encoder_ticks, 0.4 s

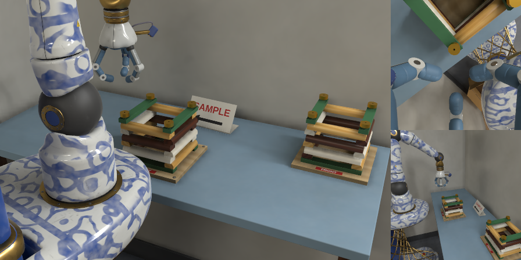R joints -106 5 -77 124 6 55 173, 341 170 1050, 0 0 -100, -85 -53 0, 37, tips 0 -26 132, 22 13 133, -23 14 133. Torso joints 563. Base. Camera -395 -641 1463, 70 55 -46, 61 -79 0
846,2108,1166,3460,2121,2675,4012,37,0,-26,132,22,13,133,-23,14,133,563,0,0,2048

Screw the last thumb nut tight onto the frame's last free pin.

done
